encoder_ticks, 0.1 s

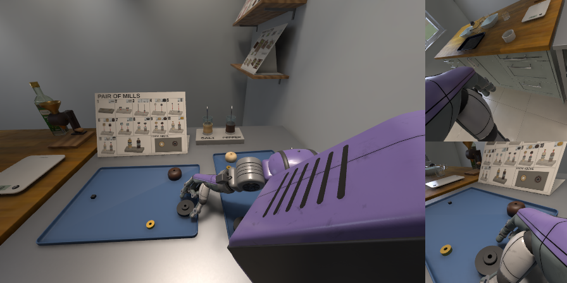R joints -30 69 32 135 45 -31 78, 396 -268 930, 23 61 -76, 94 -35 0, 44, tips 15 7 124, 15 87 125, 7 44 74, -10 40 67. L joints 13 66 65 113 81 -108 1, 328 498 1136, 0 0 -100, -100 0 0, 96, tips 15 12 123, 21 -106 124, 4 -106 125, -13 -107 122. Torso joints 436. Base. Head -52 31. Camera 140 -71 1343, 53 -67 -51, -78 -62 0
1709,2831,2412,3586,2560,1695,2938,44,15,7,124,15,87,125,7,44,74,-10,40,67,2192,2802,2792,3330,2967,823,2059,96,15,12,123,21,-106,124,4,-106,125,-13,-107,122,436,0,0,2048,1462,2399

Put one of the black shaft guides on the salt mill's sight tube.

1720,2841,2384,3585,2521,1702,2974,44,15,6,124,15,87,125,7,44,74,-10,40,67,2192,2802,2792,3330,2967,823,2059,96,15,12,123,21,-106,124,4,-106,125,-13,-107,122,436,0,0,2048,1463,2399
